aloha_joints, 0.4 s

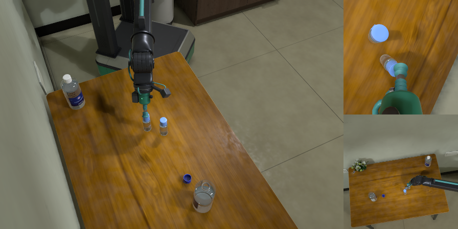R joints 68 85 187 207 0 -54 -68, 419 -898 88, 20 -48 -86, -5 -88 48, 40. Torso joints 526. Camera 730 -1470 1023, -20 54 -82, 94 35 0
[1.181, 1.488, 0.187, 0.207, -0.002, -0.945, -1.182, 1.00, 0.526]

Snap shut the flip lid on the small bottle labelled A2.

[1.180, 1.519, 0.181, 0.201, -0.002, -0.976, -1.181, 1.00, 0.526]
